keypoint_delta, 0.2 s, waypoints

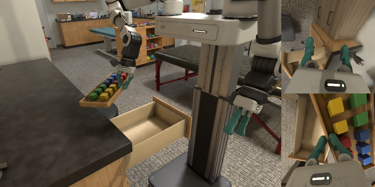R -92 324 716, -27 93 -23, -91 -17 38, 7. L 242 322 389, -41 86 -29, -70 -50 -50, 71. Camera 1370, -2 45 89, 100 4 0

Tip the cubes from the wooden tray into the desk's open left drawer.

R554495496513499495526507494 L500500500
